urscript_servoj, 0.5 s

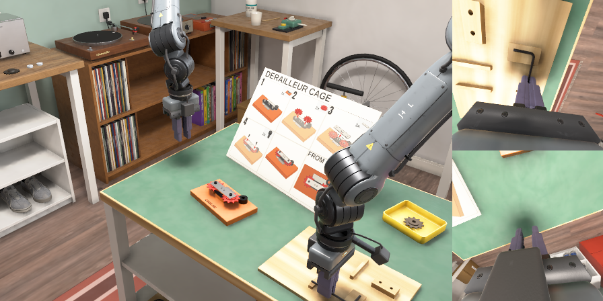R joints 59 38 -118 88 -41 -23 41, 344 -243 945, 0 0 -100, 100 10 0, 20. L joints 32 46 -88 67 -36 -18 27, 325 373 864, 0 0 -100, 96 27 0, 3. Torso joints 750. Base. Camera 830 819 1539, -45 -75 -49, -86 51 0
servoj([1.0305, 0.6702, -2.0603, 1.5432, -0.7150, -0.3960, 0.7076]) # right
rq_move(200) # right
servoj([0.5629, 0.8068, -1.5415, 1.1736, -0.6227, -0.3141, 0.4682]) # left
rq_move(246) # left
set_torso([0.750])
set_base([0.000, 0.000, 0.0000])

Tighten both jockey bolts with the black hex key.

servoj([1.0520, 0.6613, -2.0959, 1.5507, -0.6564, -0.3515, 0.6161]) # right
servoj([0.5729, 0.8388, -1.5387, 1.2409, -0.6370, -0.3294, 0.4696]) # left
rq_move(254) # left
set_torso([0.751])
set_base([0.000, 0.000, 0.0002])
